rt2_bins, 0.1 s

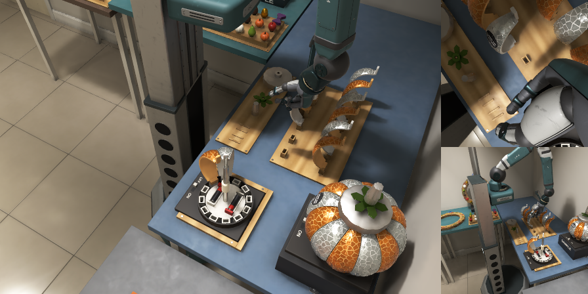R 273 -110 219, -85 5 -53, 52 22 -82, 7, tips 15 31 124, 15 62 125, 6 44 74. Base. Camera 419 -863 978, -23 56 -79, 92 38 0

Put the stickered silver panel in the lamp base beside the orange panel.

0 133 134 128 138 124 165 235 128 128 128 128 128 128 128 128 128 128 128 128
